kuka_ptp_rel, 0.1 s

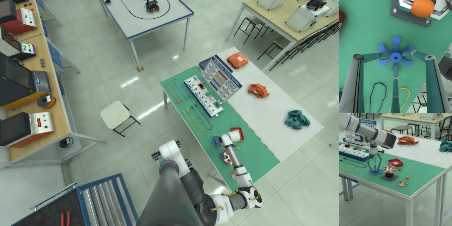R joints 57 29 -89 103 58 -82 -93, 494 -46 23, 0 1 -100, -98 19 0, 46, tips 0 -30 199, 25 15 199, -25 15 200. Torso joints 484. Base. Camera 3 43 1183, 16 32 -93, 89 -46 0

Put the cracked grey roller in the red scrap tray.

PTP_REL {A1 0.67, A2 0.44, A3 0.71, A4 1.49, A5 0.79, A6 -1.24, A7 1.00}
GRIP(43.0)
SET_thumb({thumb_x 0.0, thumb_y 3.5, thumb_z 0.0})
SET_index({index_x -2.6, index_y -1.2, index_z 0.0})
SET_middle({middle_x 3.3, middle_y -2.4, middle_z 0.1})
